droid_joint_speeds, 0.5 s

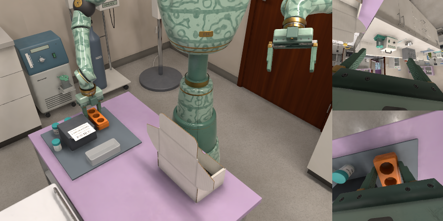R joints -5 60 -41 73 75 -48 -17, 209 -513 35, 0 -1 -100, -57 82 -1, 55. L joints 58 51 -65 116 54 -70 54, 535 185 436, 75 -24 -62, 45 87 21, 110. Torso joints 662. Base. Camera 1311 -248 911, -78 5 -62, 7 100 -1

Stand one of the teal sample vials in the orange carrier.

[-0.02, -0.01, -0.01, 0.03, -0.06, 0.02, 0.06, 0.37, 0.00, 0.00, 0.00, 0.00, 0.00, 0.00, 0.00, 0.00, 0.000, 0.000, 0.000, 0.000]
